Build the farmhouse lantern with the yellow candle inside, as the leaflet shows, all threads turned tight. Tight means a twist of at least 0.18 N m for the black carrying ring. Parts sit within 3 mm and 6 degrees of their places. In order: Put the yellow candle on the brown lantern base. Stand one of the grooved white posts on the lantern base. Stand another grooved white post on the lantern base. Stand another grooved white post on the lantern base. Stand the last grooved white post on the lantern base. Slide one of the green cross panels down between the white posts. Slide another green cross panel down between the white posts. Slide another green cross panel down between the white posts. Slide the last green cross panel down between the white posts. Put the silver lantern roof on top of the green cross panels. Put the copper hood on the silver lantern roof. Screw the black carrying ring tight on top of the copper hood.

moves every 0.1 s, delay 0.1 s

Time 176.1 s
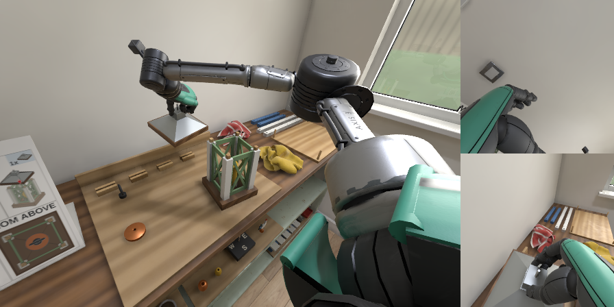C534 R460554395463584541565491576031t513531627i522576628m503577628r490540566l478539560e544518335 L375498252555498584583509445096t515512623i521394624m504394625r487393622l472396602e402576171 E456530

R535447493505475495500
R541458487502473494500
R542467483500472494500
R542477481498471493500
R542485479497471493500
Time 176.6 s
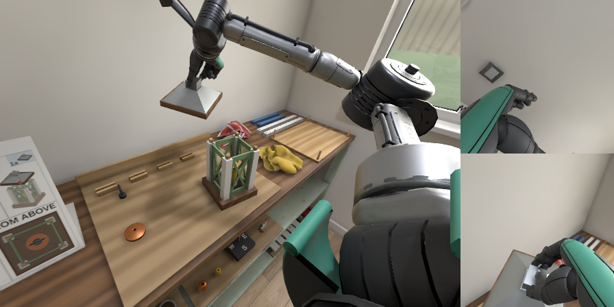C534 R477530391454584528526482595031t513531627i522576628m503577628r490540566l478539560e571519329 L375498252555498584583509445096t515512623i521394624m504394625r487393622l472396602e402577171 E456530

R542493478496471493500
R541500477495472493500
R539510478494472493500
R536521479493472494500
R531537482493473494500
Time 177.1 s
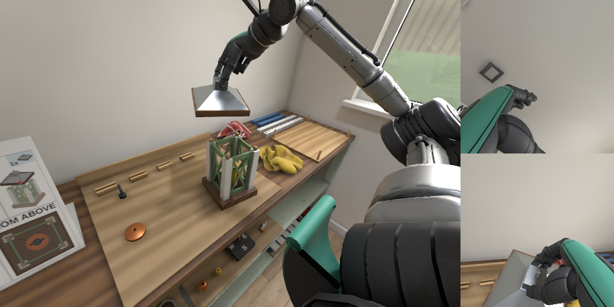C534 R498528379458591500476489596031t513531627i522576628m503577628r490540566l478539560e588532320 L375498252555498584583509445096t515512623i521394624m504394625r487393622l472396602e402577171 E456530

R524548485493476495500e516524483
R514545491495485497500e511521487
R506531496498494499500
R501515498
hold
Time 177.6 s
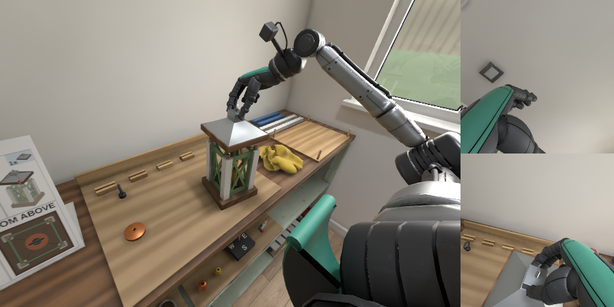C534 R508547372466592480446499584031t513531627i522576628m503577628r490540566l478539560e596542313 L375498252555498584583509445096t515512623i521394624m504394625r487393622l472396602e401576171 E456530

hold
R501499500
R501500501
R500503500499503499500
R498506499498505499500
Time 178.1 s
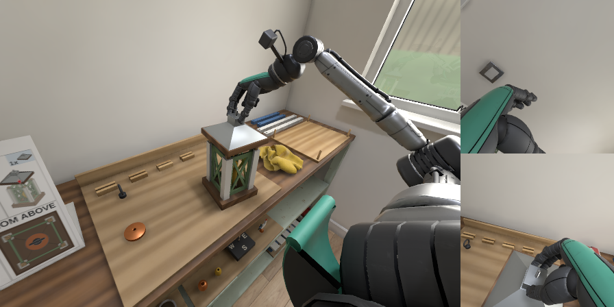C534 R509549372467592480446499584031t513531627i522576628m503577628r490540566l478539560e597543312 L375498252555498584583509445096t515512623i521394624m504394625r487393622l472396602e402576171 E456530

R498505498498504500500
hold
hold
hold
R501500500
R500501499
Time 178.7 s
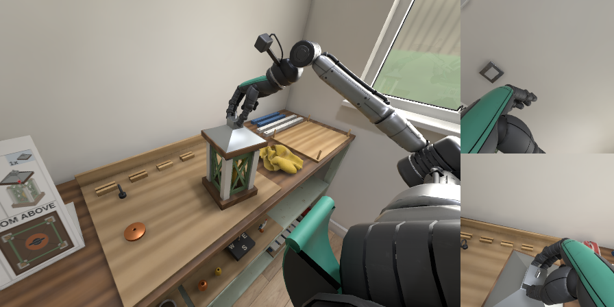C534 R508551371466592479450501587031t513531627i522576628m503577628r490540566l478539560e597543312 L375498252555498584583509445096t515512623i521394624m504394625r487393622l472396602e402576171 E456530

R500503499501500500500
R500503499
R501504499
R501504499
R500504500
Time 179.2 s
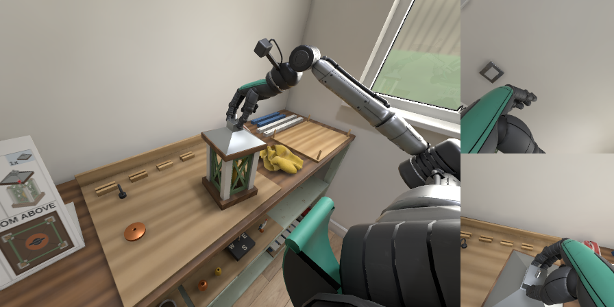C534 R508553371466592480450501587031t513531627i522576628m503577628r490540566l478539560e597544311 L375498252555498584583509445096t515512623i521394624m504394625r487393622l472396602e402576171 E456530

R500503500
R500503500
R500504500
R500503499
hold
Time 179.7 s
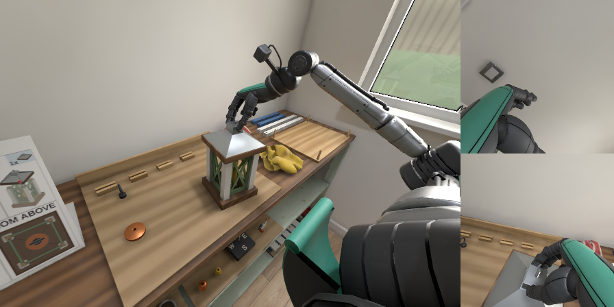C534 R508555371466592480450500587030t513531627i522576628m503577628r490540566l478539560e598545311 L375498252555498584583509445096t515512623i521394624m504394625r487393622l472396602e402576171 E456530

R500499500
hold
hold
hold
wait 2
R500500500t500508498i500494499m500492498
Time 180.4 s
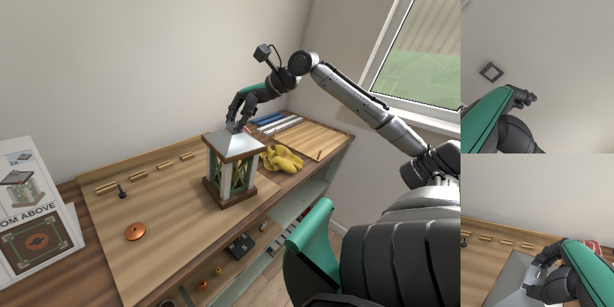C534 R508555371466592480450500587031t513530627i522576628m502577628r490540566l478539560e598545311 L375498252555498584583509445096t515512623i521394624m504394625r487393622l472396602e402576171 E456530

Rt500501500i500499500m500499500
Rt500499500i500501500m500501500
Ri500502500m500502500
Rt500499500i499503500m500503500
Rt500498499i499503499
Rt501493498i500503499m501505499
Rt501488498i501503498m502507498
Rt502485498i502506498m503510497
Rt501485499i501509499m502513498
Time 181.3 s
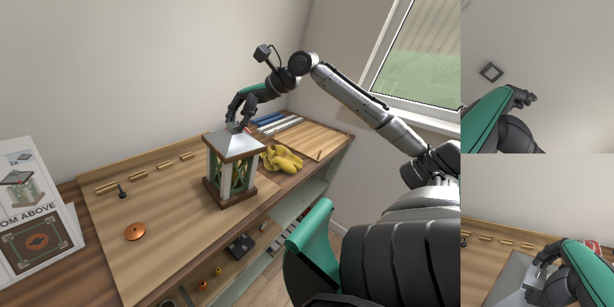C534 R508555371466592480450500587044t514523625i522581627m503583628r490540566l478539560e598545311 L375498252555498584583509445096t515512623i521394624m504394625r487393622l472396602e402576171 E456530

Rt501489499
Ri500503500m501504500
R500494500i501498500m501498500
R500481499499500499500t500499500m501496499
R494471496498499495500m500495500
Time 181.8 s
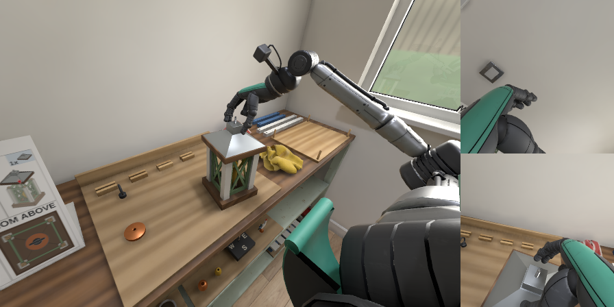C534 R508554371466592480450501587069t515507624i523588626m506594626r490540566l478539560e598544311 L375498252555498584583509445096t515512623i521394624m504394625r487393622l472396602e402576171 E456530

R481472489494496486500m500496500
R465483480492493480500m500495500
R453502472493493479500
R449519468496494482500
R451528466499495487500e467477517
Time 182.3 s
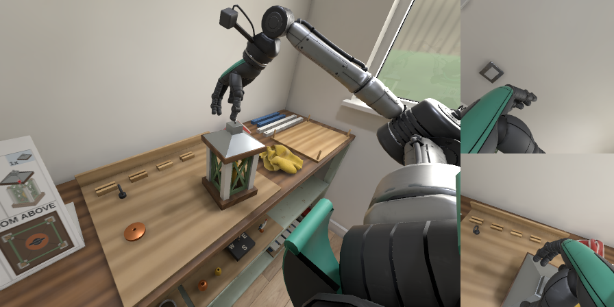C534 R497545364490595470446521582065t515507624i524587626m506587625r490540566l478539560e585530323 L375498252555498584583509446096t515512623i521394624m504394625r487393622l472396602e402576171 E456530

R454532467502496491500
R455534468505497495500
R455537468506497497500
R456537468508498499500
R458538469510500501500e467491509
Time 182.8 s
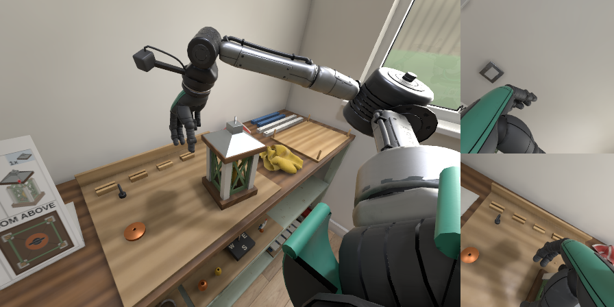C534 R474562347508596474445526579065t515507624i524587626m506587625r490540566l478539560e568521331 L375498252555498584583509445096t515512623i521394624m504394625r487393622l472396602e401576171 E456530

R460540469511501503500
R461542470512501505500
R463545472512501506500
R466548474511501505500
R470553478508501504500e450511503
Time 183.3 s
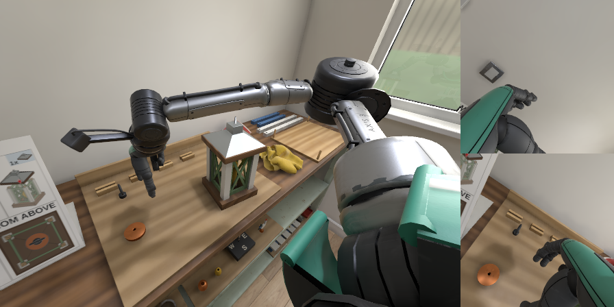C534 R453583332504600493444509583065t515507624i524587626m506587625r490540566l478539560e548519335 L375498252555498584583509446096t515512623i521394624m504394625r487393622l472396602e402576171 E456530

R476551483505501503500e458515501
R486540491e472516500
R495526497e486512500
R499511500
R501503500
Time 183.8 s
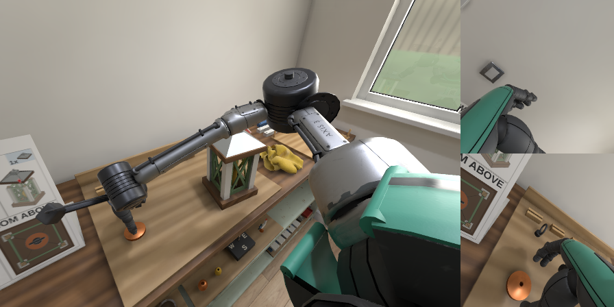C534 R443605325501600500445500584065t515507624i524587626m506587625r490540566l478539560e530525336 L375498252555498584583509445096t515512623i521394624m504394625r487393622l472396602e402576171 E456530

hold
hold
R500509501
R500519502
R500524501
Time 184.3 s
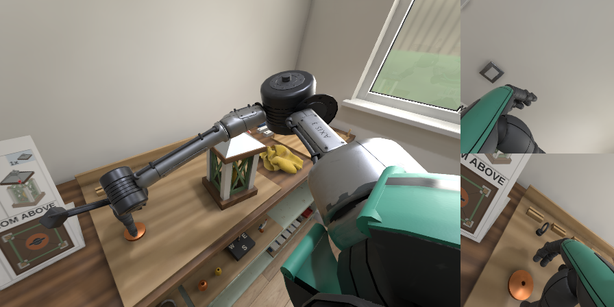C534 R443607325500600501445500584065t515507624i524587626m506587625r490540566l478539560e529526336 L375498252555498584583509445096t515512623i521394624m504394625r487393622l472396602e402576171 E456530

R500522501
R500517501
R500512500
R500506499
hold
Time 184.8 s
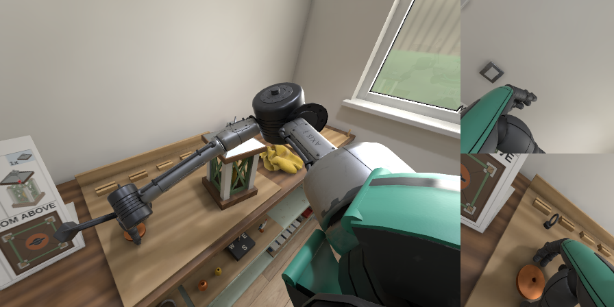C534 R443617325500600500445500584065t515507624i524587626m506587625r490540566l478539560e527532336 L375498252555498584583509445096t515512623i521394624m504394625r487393622l472396602e402576171 E456530

hold
R500502500
Rt501504500i500498499m500497500
Rt500506500i500496499m500495500
Ri500496500
Ri500494500
Rt501506500i500494500m500495500
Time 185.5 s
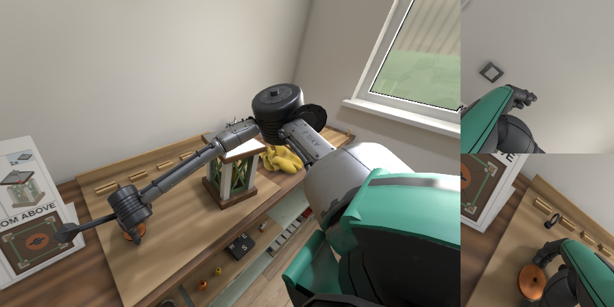C534 R443617325500600500445500584060t514509624i524583625m506584625r490540566l478539560e527532337 L375498252555498584583509445096t515512623i521394624m504394625r487393622l472396602e402576171 E456530

hold
Ri500495500m500495500
Rt501506500i500495500m500495500
hold
Ri500496500m500495500
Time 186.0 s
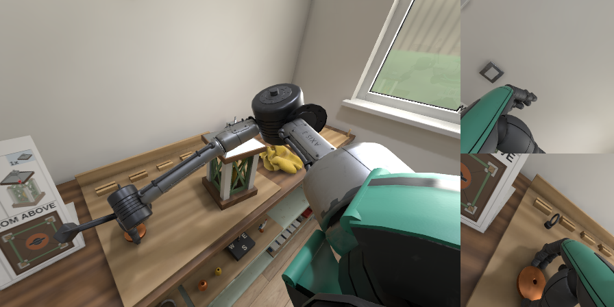C534 R443617325500600500445500583052t515511624i524575625m506581625r490540566l478539560e527532336 L375498252555498584583509445096t515512623i521394624m504394625r487393622l472396602e402576171 E456530

Rt500501500i500501500m500495500
hold
Rm500495500
Rm500495500
hold
Rm500495500
Rm500495500
Rm500495500
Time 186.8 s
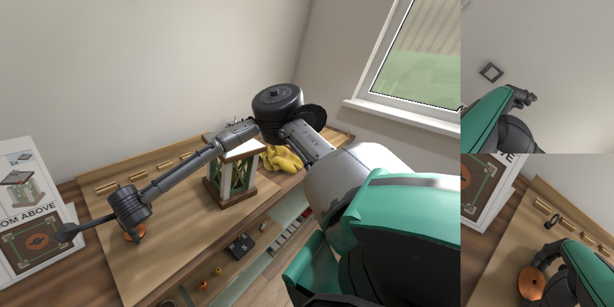C534 R442617326500600501445499584050t515510624i524576625m506575626r490540566l478539560e527532336 L375498252555498584583509445096t515512623i521394624m504394625r487393622l472396602e402576171 E456530

Rt501503500m500499499
Rt501508500i499497500m500497499r500500499l500500499
Rt501514499i499495499m500494498r500500497l501500497
Rt501516499i499493499m500492498
Rr500500497
Rt501516498m500492498r500500497l501500497
hold
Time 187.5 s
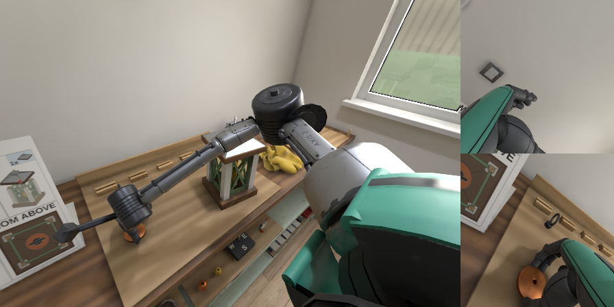C534 R443617325500600500445500583047t514512624i523574625m506574625r490540563l479539557e527532337 L375498252555498584583509445096t515512623i521394624m504394625r487393622l472396602e402576171 E456530

Rr500500497
Rr500500497l500500498
R501500501e500496500
R502488502r500501497l500500498e504491500
R505473504500501500500e513486501
R512456509500502502500e526481501
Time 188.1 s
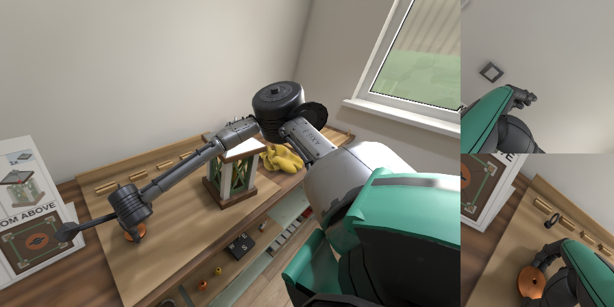C534 R443616325500600500445500584046t515513624i524574625m506574625r490540559l479539553e528531336 L375498252555498584583509445096t515512623i521394624m504394625r487393622l472396602e402576171 E456530

R521448515500502502500i500494499r500501499l500501499e540477501
R527444520500502502500e549479498
R530446523e550484495
R532449524500501501500r499501499l500501499
R534451525
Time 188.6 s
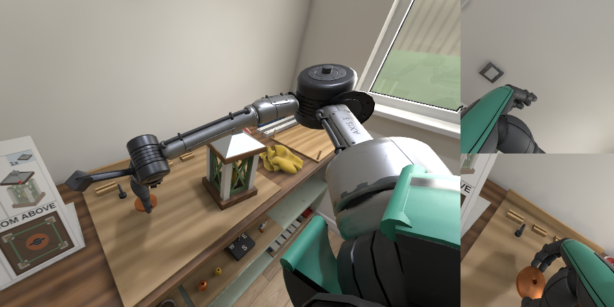C534 R453591334497600500448498585046t515513624i524574625m506574625r490541557l479540552e547521336 L375498252555498584583509445096t515512623i521394624m504394625r487393622l472396602e402576171 E456530

R536452527500501500500
R537453528500501500500r500501499l500501499
R538455528
R538456528
R539458529500500499500
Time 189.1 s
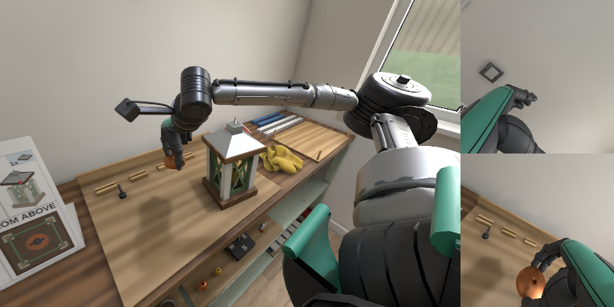C534 R473565348496600500449497586046t515513624i524574625m506574625r490543556l478542551e575525328 L375498252555498584583509445096t515512623i521394624m504394625r487393622l472396602e402576171 E456530

R540460530500499498500
R542462531
R544465532500499498500
R546470533499498497500
R545478532499497497500
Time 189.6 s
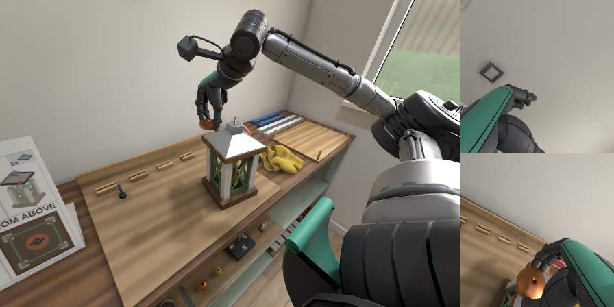C534 R492547363497600500448498585046t515513624i524574625m506574625r490543556l478542551e585529323 L375498252555498584583509445096t515512623i521394624m504394625r487393622l472396602e402576171 E456530

R534493524500498498500
R520507515
R508509506
hold
hold
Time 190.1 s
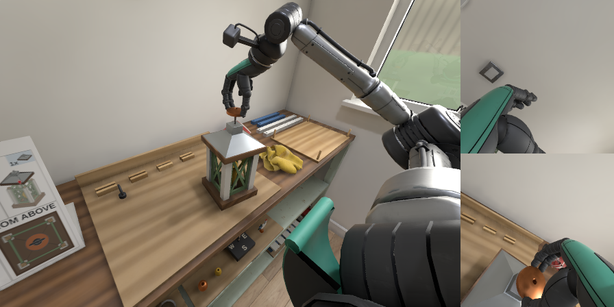C534 R507544373500600499445500584046t515513624i524574625m506574625r490543556l478542551e589533320 L375498252555498584583509445096t515512623i521394624m504394625r487393622l472396602e402576171 E456530

R500500500
hold
R500502500
R499504500500500501500
R499506500
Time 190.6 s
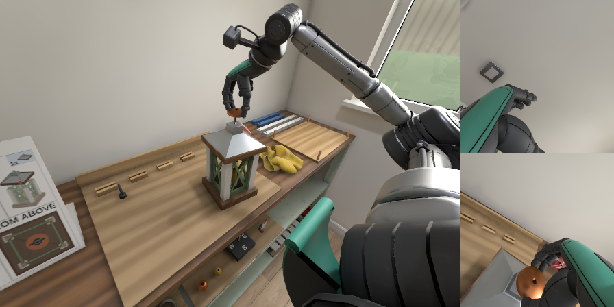C534 R507544373500600500446500584046t515513624i524574625m506574625r490543556l478542551e589534320 L375498252555498584583509445096t515512623i521394624m504394625r487393622l472396602e402576171 E456530

R499506500
R500506499
R500506499
R500506500
R500505500
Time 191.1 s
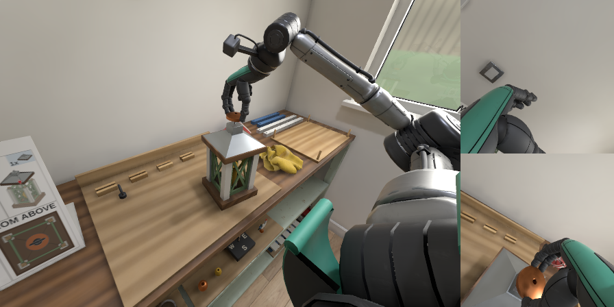C534 R507548373499600500445500584046t515513624i524574625m506574625r490543556l478542551e590535319 L375498252555498584583509445096t515512623i521394624m504394625r487393622l472396602e402576171 E456530

R500505500
R500506500
R500506500
R501506500
R500506500
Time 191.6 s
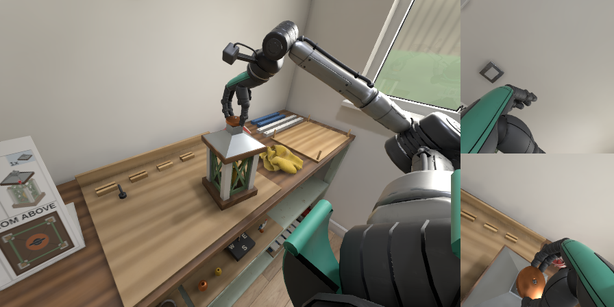C534 R507551373499600500446500584046t515513624i524574625m506574625r490543556l478542551e591536319 L375498252555498584583509445096t515512623i521394624m504394625r487393622l472396602e402576171 E456530

R500505500
R500503500
hold
R500500500
hold
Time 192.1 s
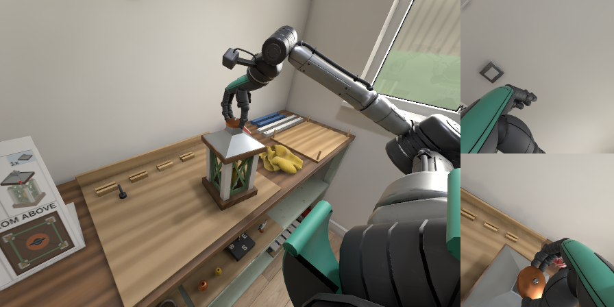C534 R507552374499600500446500584046t515513624i524574625m506574625r490543556l478542551e591536318 L375498252555498584583509445096t515512623i521394624m504394625r487393622l472396602e402577171 E456530

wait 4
Rt501513499m500494499
Rt500505500i500498500m500497500
Rt500499500i500501500m500501500
Rt500499500
Rt500499500i500502500m500502500
Rt500498500i500503500m500502500
Rt500496500i500505500m500505500
Rt500494500i500510500m500510500r500497503l500499501
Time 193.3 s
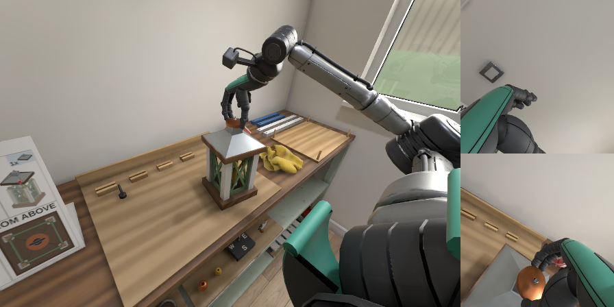C534 R507552373499600500445500584051t514510624i524576625m506577625r490543556l478542551e591536318 L375498252555498584583509445096t515512623i521394624m504394625r487393622l472396602e402576171 E456530

Rt501497500r500498506l501498505
Rt501500500r500499505l501497505
R500499500i499502500r500500503l501499506
R500488500t500501500r500500502
R499474500500500501500r500500502l500500503
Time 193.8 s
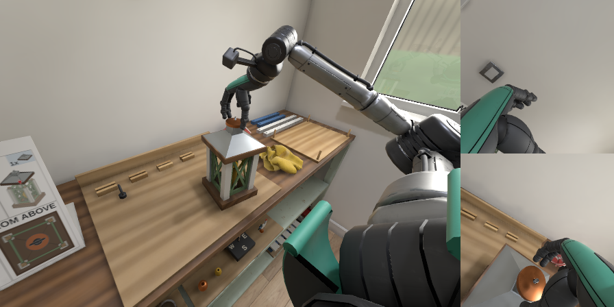C534 R507552373499600500445500584064t515507624i524586625m506586625r490541561l479539556e591536318 L375498252555498584583509445096t515512623i521394624m504394625r487393622l472396602e402576171 E456530

R491468497500496504500r500500502
R482471495499491508500r500500502l500500502
R477482494498485512500r500500502
R477493495497480516500r500500502
R478502496498478518500r500500502
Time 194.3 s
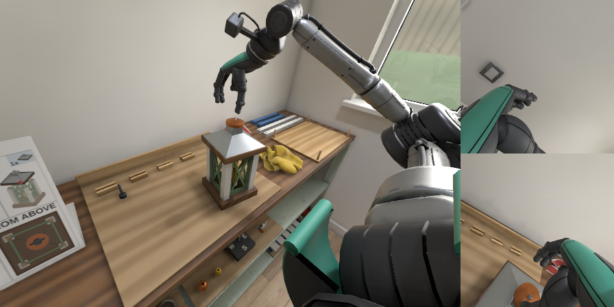C534 R499539371487599497434494575064t515507624i523586625m506586625r490540565l478539560e589533320 L375498252555498584583509445096t515512623i521394624m504394625r487393622l472396602e402576171 E456530

R478506496499477519500
R475509495501477519500
R471512494502476519500
R467515494503476518500
R463519494505476517500
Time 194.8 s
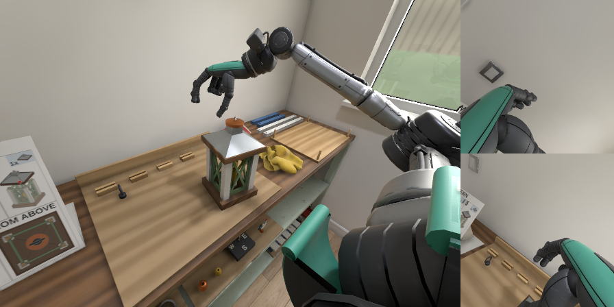C534 R486542369462592487416472546064t515507624i523586625m506586625r490540566l478539560e590535320 L375498252555498584583509445096t515512623i521394624m504394625r487393622l472396602e402576171 E456530

R456524493508476514500
R451529492510477511500
R447533491511479507500e460490525
R446535490513481502500e453493524
R446537490514484496500e449503522
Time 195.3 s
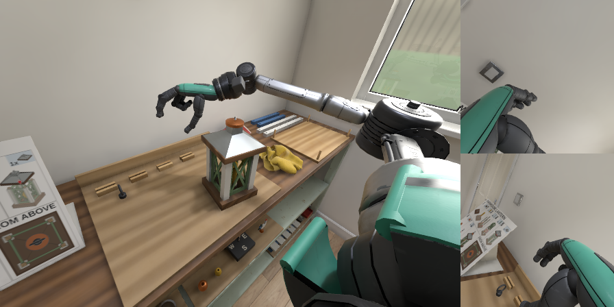C534 R463555365451585480413450505064t515507624i523586625m506586625r490540566l478539560e577532329 L375498252555498584583509446096t515512623i521394624m504394625r487393622l472396602e402577171 E456530

R447540490513486492500e446509519
R449541491512489488500e443506515
R450541491512491484500e439497509
R453546491511494481500
R454546492510495479500
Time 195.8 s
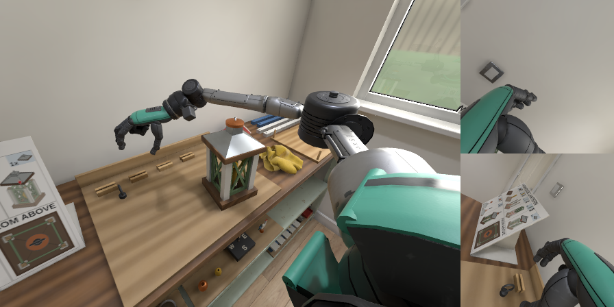C534 R437576360469595489409467474064t515507624i523586625m506586625r490540566l478539560e548533337 L375498252555498584583509446096t515512623i521394624m504394625r487393622l472396602e402577171 E456530

R460553493508497480500
R467554495506498484500e439512487
R479547498504500490500e458515488
R490534500e478513493
R498518501
